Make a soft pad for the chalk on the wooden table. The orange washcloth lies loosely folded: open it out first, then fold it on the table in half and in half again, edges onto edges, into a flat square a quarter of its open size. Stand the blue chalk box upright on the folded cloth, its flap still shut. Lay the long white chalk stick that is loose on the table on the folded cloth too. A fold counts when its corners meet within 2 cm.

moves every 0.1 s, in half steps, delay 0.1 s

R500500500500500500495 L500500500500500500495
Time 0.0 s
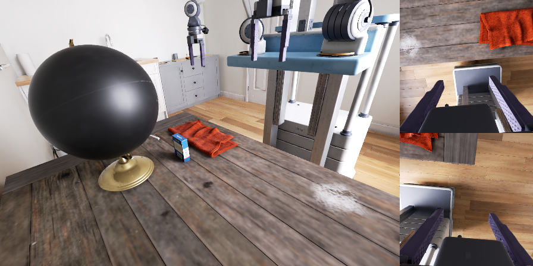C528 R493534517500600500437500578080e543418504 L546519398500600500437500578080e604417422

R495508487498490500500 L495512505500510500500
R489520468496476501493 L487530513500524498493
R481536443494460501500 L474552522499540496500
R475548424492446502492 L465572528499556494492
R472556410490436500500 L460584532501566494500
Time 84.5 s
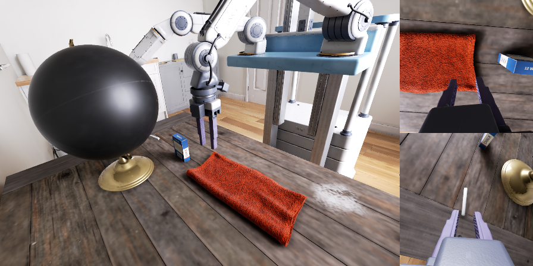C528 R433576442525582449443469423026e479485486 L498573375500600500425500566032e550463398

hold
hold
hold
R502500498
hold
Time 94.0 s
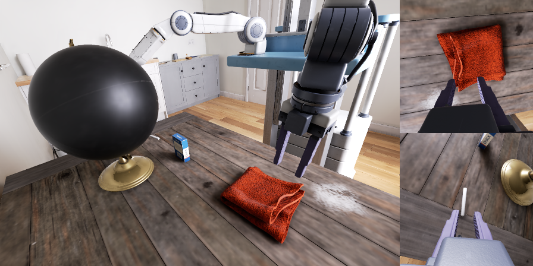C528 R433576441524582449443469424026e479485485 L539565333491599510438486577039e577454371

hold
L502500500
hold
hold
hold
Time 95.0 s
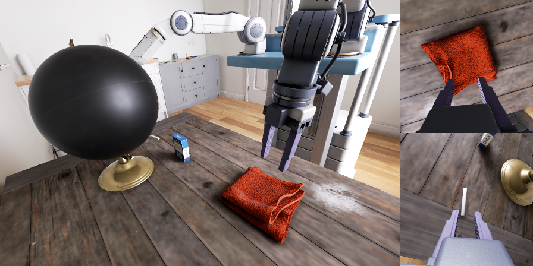C528 R433576441524582449443469424026e480485485 L530565342490599507460489591042e572452378

L407490588484570510503
L405490589484570510500
L407494588484570510500
L407498588484570510500
L405500589484568512503
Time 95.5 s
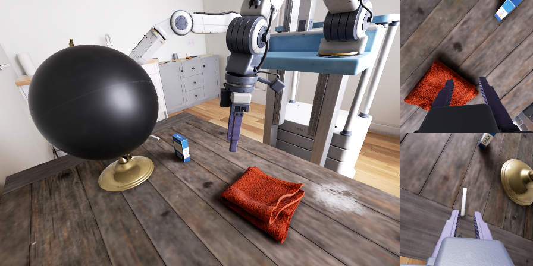C528 R433576441524582449443469424026e480485485 L509563362485599501514501599045e562450391

L405502589486568511500
L405504589486568509500
L405504589484570510500
L407504588484568510500
L419504578488560509500
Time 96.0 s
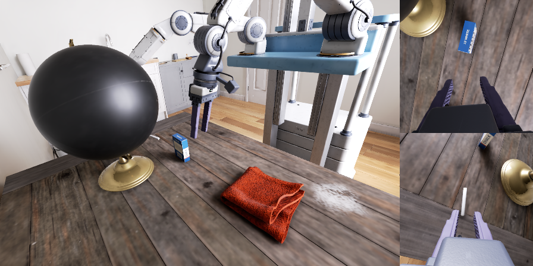C528 R433576441524582449443469424026e480485485 L487564382478598499562515577048e553454403

L434504564490548508503
L460502540495530505500
hold
hold
hold
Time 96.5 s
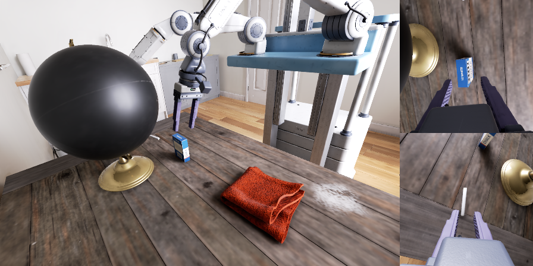C528 R433576441524582449443469424026e479485485 L479564391475597500577520561051e550457407

hold
hold
hold
hold
hold
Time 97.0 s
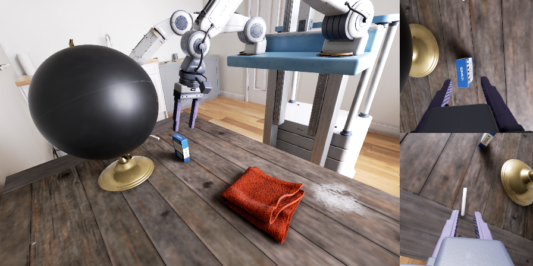C528 R433576441524582449443469424026e480485485 L479564390474597500577520561051e550457407

hold
R509520486508502500500 L498516500
R517540474518504500497 L494534501498500500497
R522560462523504501500 L488558501
R522564462519504502500 L482568502500500500496
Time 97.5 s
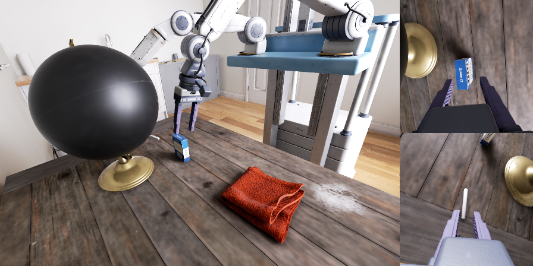C528 R436581438523586455442476422023e480486481 L478569390474597499577521561048e548460407

R519562467 L482572502
R515550474504502501500 L484566500
R509532484 L490544500
hold
L498504500
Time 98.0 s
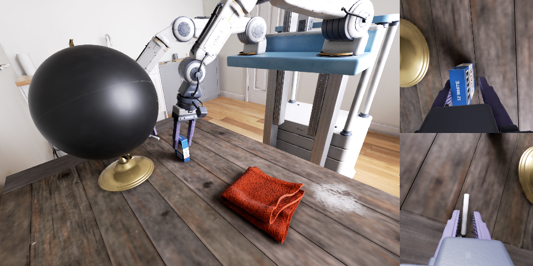C528 R438591433522589459441479422023e481491476 L475582391475597500577520561044e543471406

hold
R502504500500500500497 L500500500500500500497
hold
R502502498500500500497 L500500500500500500497
hold
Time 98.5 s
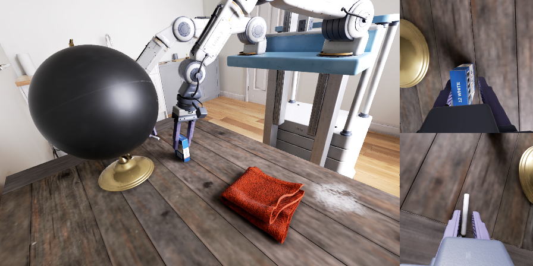C528 R438591433522589460441479422017e481491476 L475582391475597500577520561038e543471406

R502502498500500500497 L500500500500500500497
hold
R500502500498500500497 L500500500500500500497
hold
R500500500500500498497 L500500500500500500497
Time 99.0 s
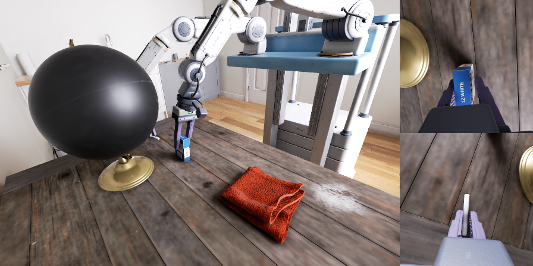C528 R438591432522589460441479422012e481491476 L475582391475597500577520561032e543471406

hold
R500500500500500500497 L500500500500500500497
hold
L500498500500500500497
hold
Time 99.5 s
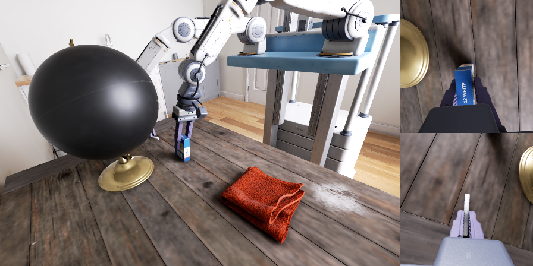C528 R438591432522589460441479422008e481491476 L475582391475597500577520561023e543471406

L500500500500500502497
hold
L500500500500500500497
hold
hold
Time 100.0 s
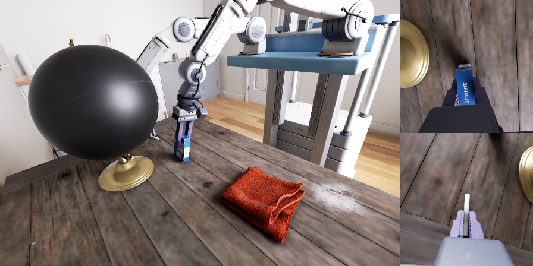C528 R438591432522589460441479422008e481491476 L475582391475597500577520561022e543471406

hold
hold
hold
hold
R500502502
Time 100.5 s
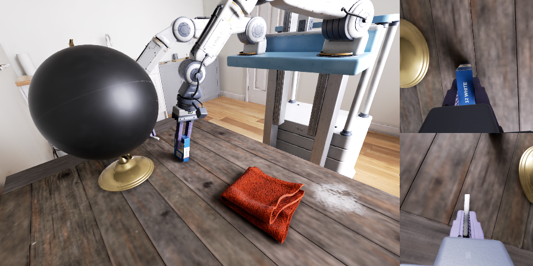C528 R438591432522589460441479422008e481491476 L475582391475597500577520561022e543471406

hold
hold
R503474503 L507472505
R511446504500502500500 L516448507500498500500
R528422496502510500500 L530428497500486502500
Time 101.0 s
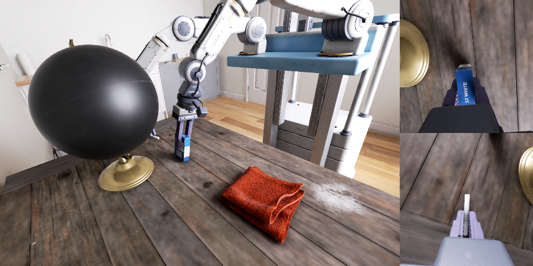C528 R439588433522589459441479422008e481487476 L476578391475597500577520561022e544467407

R550422485506518499500 L545434482504470501500
R569438470509528496500 L559454460506454499500
R581454461513536495500 L563472445508442498500
R587468458513540495500 L566488436508436498500
R590472455514540497500 L565492432510434500500
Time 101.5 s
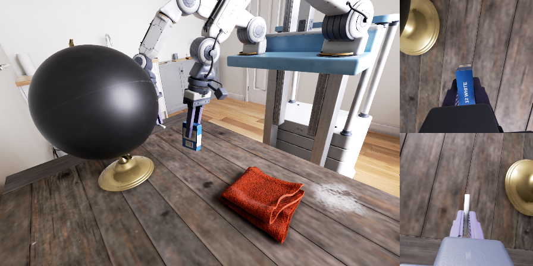C528 R454575427515591462425485436008e491463471 L488569383476597495551517584022e552455404

R588472456514540497500 L565492434510434500500
R588474452513540495500 L567492434510434500500
R581474449513540495500 L567494434508434498500
R576478446513540495500 L567498434508434498500
R571480441513540495500 L565500434508434498500
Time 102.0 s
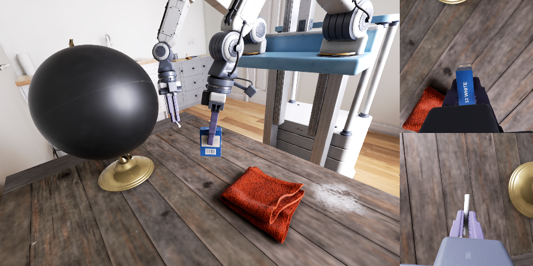C528 R472569416506595468408493461008e505450462 L503567368479597491503510599022e559450397

R566482436511540495500 L565502434508434500500
R563482433511540495500 L565504434508434500500
R560484431511540495500 L568504436508434498500
R558484430513542495500 L568504436510434498500
R556484432514540497500 L566504438510436498500
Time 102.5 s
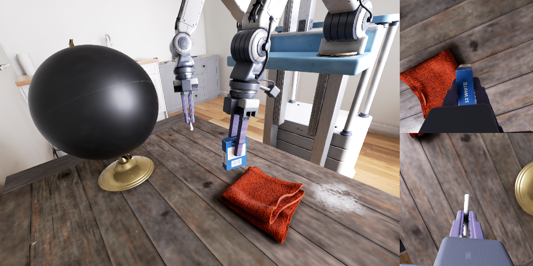C528 R487565401501597476400499490008e517447452 L518568353485598489453503588022e565449388

R550486440512536497500 L557504444508444500500
R542490452508530498500 L547504455506454499500
R526494472505520497500 L529502473502472500500
L513500487
hold
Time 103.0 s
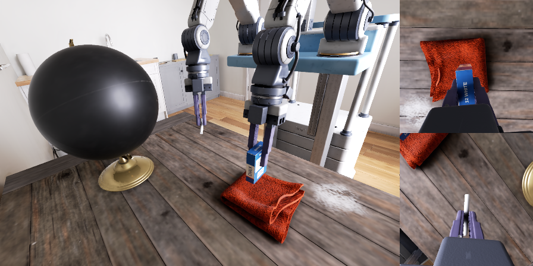C528 R495563391498599483401500510008e524448446 L527569344489599489428500570022e568450383

hold
hold
L495514515500498500500
L490528527
R500500500 L492542526
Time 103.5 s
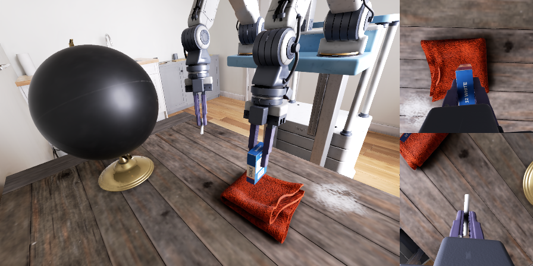C528 R495563391499599483401500510008e524448446 L526571346489599489428500569022e567451384

L493540516
L499528506
hold
L500502500
L500500500500500500528
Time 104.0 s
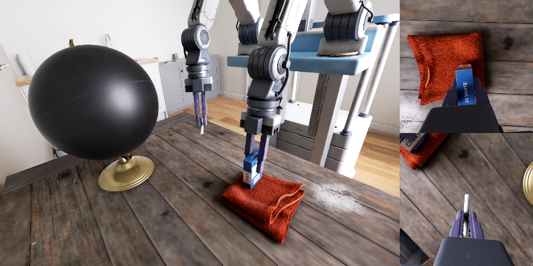C528 R495563391499599483401500510008e524448446 L525577348489599488428500569022e565454383

hold
L500500500
hold
hold
hold
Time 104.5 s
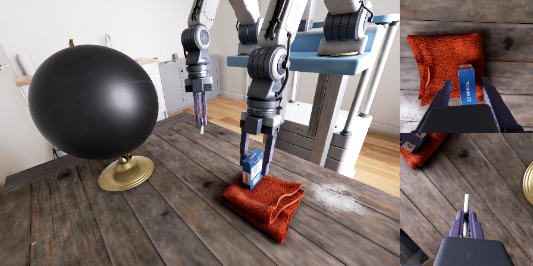C528 R495563391499599483401500510008e524448446 L525577348489599488428500569050e565454383

hold
hold
hold
hold
hold
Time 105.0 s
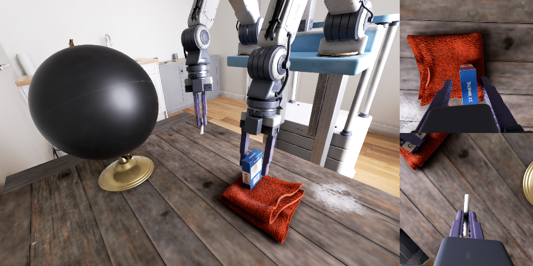C528 R495563391499599483401500510008e524448446 L525577348489599488428500569050e565454383

hold
hold
hold
hold
hold
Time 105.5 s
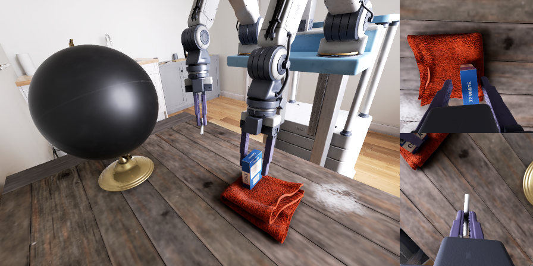C528 R495563391499599483401500510008e524448446 L525577348489599488428500569050e565454383

hold
hold
hold
hold
hold
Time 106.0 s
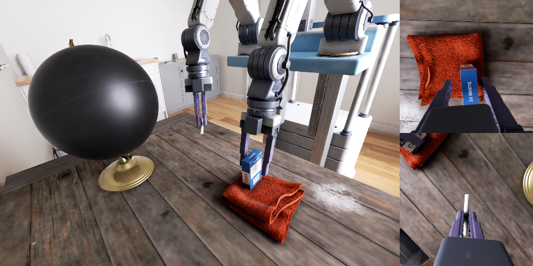C528 R495563391499599483401500510008e524448446 L525577348489599488428500569050e565454383

R505496495498506500500 L500476502500500500504
R508494492498512500500 L500452502500500500509
R514492489498516500500 L501428504
R517492484498518500500 L506420501
R531490466496520501500 L525428476
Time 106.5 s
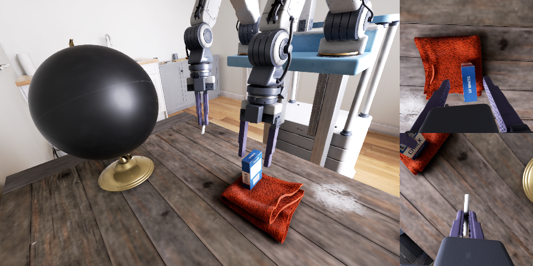C528 R497562389497598482402500519008e526447445 L526566348489599488428500569059e568447386

R549488446495522503500 L549440444
R564486428495524503500 L569458417
R571486423494524501500 L579468404
R574486420494522501500 L582474400
R576488417492522502500 L584478399
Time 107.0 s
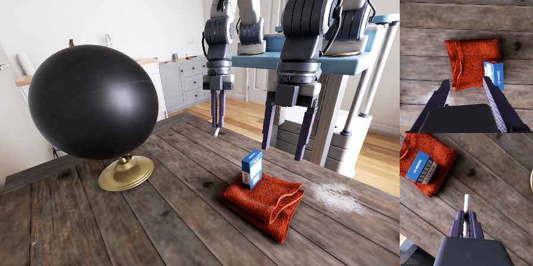C528 R510559375492597479407500536008e535448439 L540556331489599489428500569059e580443380

R579492415491524504500 L586480399
R581494412491528504500 L586484399
R584498407489530505500 L584486401
R585504405487532507500 L583492405
R583514405485534507500 L580492410
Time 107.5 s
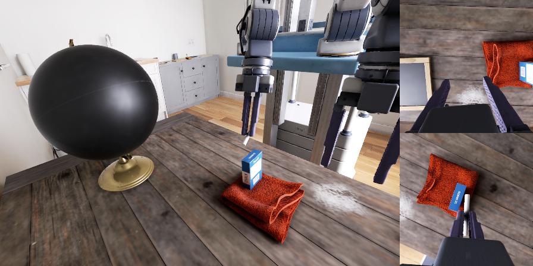C528 R528558355483595475416499554008e548455430 L559553309489599489428500569059e591446370

R576526411486532509500 L574494418
R546552432488526509500 L552496441
R517576455489518507500 L529498467
R490588474491510506500 L511500487
R482586482493506504500
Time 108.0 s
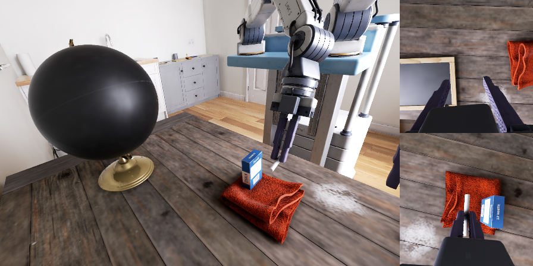C528 R537570341472592471427500569008e557473421 L569552297489599489428500569059e596451364

R478578482
R478568482
R480554484
R487540489
R492524492
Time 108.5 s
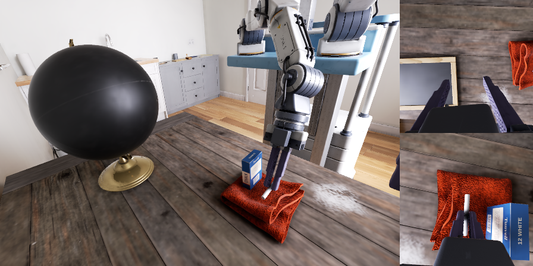C528 R533585337471591470428500570008e555487418 L570552297489599488428500569059e596451364

R497512497500500500512
R498502498
hold
R500496500
hold
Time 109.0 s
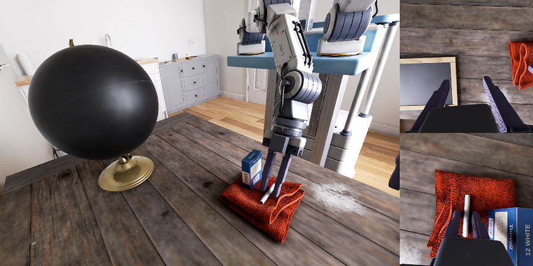C528 R532586337471591470428500570020e555489418 L570552297489599488428500569059e596451364

hold
R500500500
hold
hold
hold
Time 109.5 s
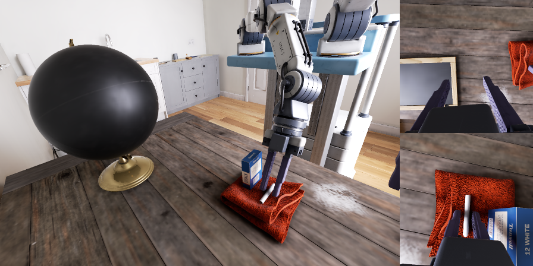C528 R532586337471591470428500570020e555489418 L570552297489599488428500569059e596451364

R506482507
R511466512
R518448516
R521442520502500500504
R526430523503500497500
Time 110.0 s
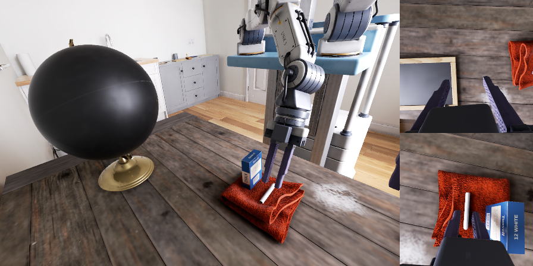C528 R535579339471591470428500569024e556480419 L570552297489599488428500569059e596451364

R530418526507500494504
R533410527510500492500
R535408527510500490500
R532416526510500490500
R528430523508500492500
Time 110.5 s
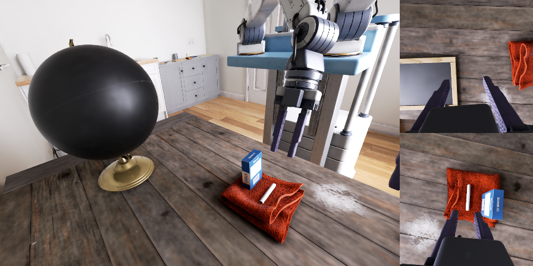C528 R542559345476594475428500570028e558464425 L570552297489599488428500569059e596451364

R518458514
R508482506503500497503
R502496502
hold
hold
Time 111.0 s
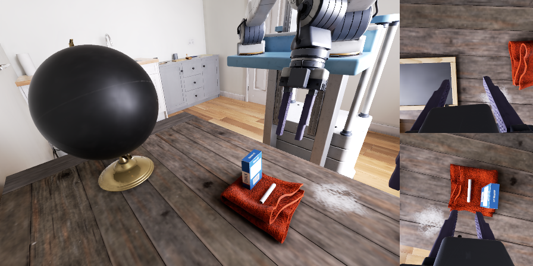C528 R544554346479595478428500570031e559461427 L570552297489599488428500569059e596451364

hold
hold
R491504504498500500503 L485502507500514500500
R481506508496500501506 L467506516500530500497
R468510513 L446512524500550500500
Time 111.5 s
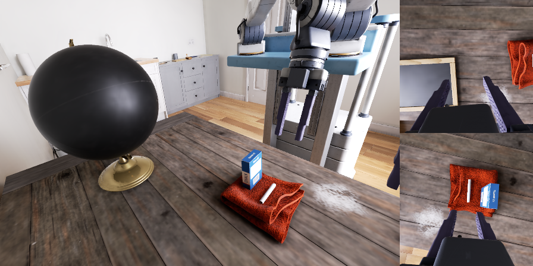C528 R543555347479595477428501569037e558460427 L567552298489599489433500574056e595451364

R463512517494500499505 L433514529500562502497
R459514517494500499500 L428516535500568502500
R459514519492498500505 L424516537500570502497
R457514520492498502500 L424516537500572500500
R457516520492500502503 L424516536500572500497
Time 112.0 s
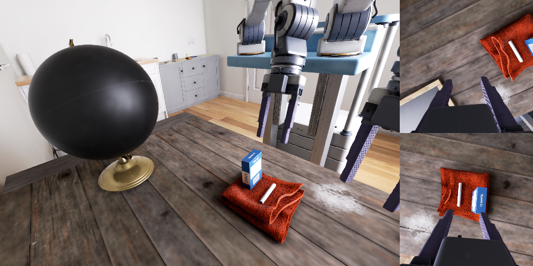C528 R534558351479594472428504569047e553456429 L551556306484599497478500598050e588455365

R460520515494500499500 L428520535500572502500
R465524510496500499500 L432526534500570502497
R474530502 L441538530500562502500
R482538494 L450548525500556500497
R489542488 L458554522500552500500
